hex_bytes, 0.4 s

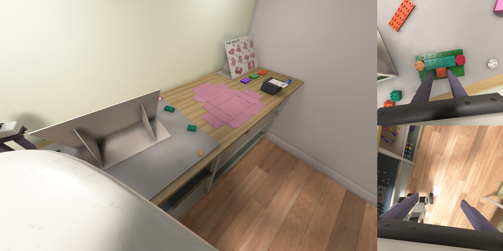R 443 257 -35, 0 100 0, 77 0 -63, 128. L -683 505 305, 0 100 0, -89 0 -46, 43. Base. Head 30 46. Camera 564, 0 72 70, 100 0 0

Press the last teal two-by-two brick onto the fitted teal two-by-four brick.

8008008008008008000006674137557F67FF8DFA7E800800800800800
